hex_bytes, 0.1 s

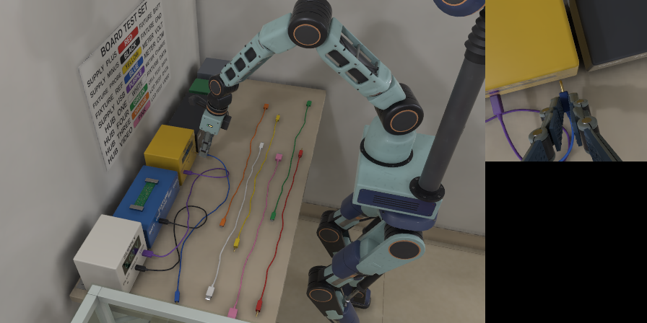R -125 1012 1141, -25 97 7, 25 0 97, 11. Base. Camera 1074, 0 68 73, 100 0 0

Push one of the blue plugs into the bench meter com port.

81A800807800800800FFF800800800
